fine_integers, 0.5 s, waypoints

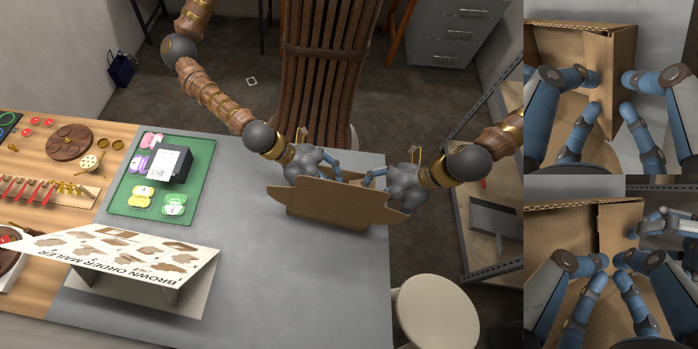R 636 65 108, 3 77 -64, 73 42 54, 14, tips 0 -16 179, 17 0 179, 0 17 179, -19 0 179. L 647 184 74, -3 -47 -88, -66 67 -33, 44, tips 0 32 179, 31 0 178, 0 -32 179, -32 -2 179. Base. Camera 1058 -45 862, -49 -12 -86, -18 98 -4
63616,6486,10832,-10510,-23696,-11346,1405,0,-1635,17900,1708,-11,17908,26,1730,17923,-1863,-27,17895,64695,18356,7376,10028,-26864,6514,4413,0,3190,17861,3134,23,17833,-1,-3183,17886,-3197,-157,17912,0,0,0

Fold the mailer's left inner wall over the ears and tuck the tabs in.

63916,13542,3627,-10491,-23351,-11863,1245,0,-1580,17917,1608,-12,17908,26,1630,17923,-1663,-27,17895,64726,18407,7276,9991,-26900,6500,4411,0,3201,17861,3119,419,17826,-55,-3182,17885,-3195,-61,17900,-9,-1,2
